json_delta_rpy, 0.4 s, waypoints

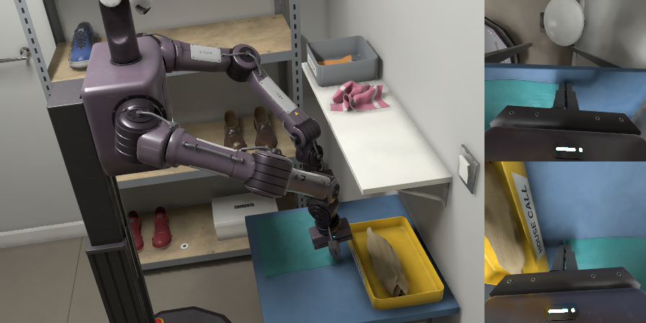R 546 -146 20, 19 7 -98, -98 0 -19, 2. L 562 77 19, 18 -7 -98, 98 0 18, 2. Base. Camera 240 -1318 1207, 4 82 -57, 99 -12 -9

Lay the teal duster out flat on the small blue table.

{"right": {"position": {"x": 5.3, "y": -0.3, "z": 0.1}, "rotation": {"roll": -0.3, "pitch": -0.4, "yaw": 0.0}, "grip": 0.14}, "left": {"position": {"x": 4.0, "y": 0.5, "z": 0.0}, "rotation": {"roll": 0.0, "pitch": -1.2, "yaw": 0.0}, "grip": 0.12}, "base": {"forward": 0.0, "left": -0.1, "turn_left": 0.0}}
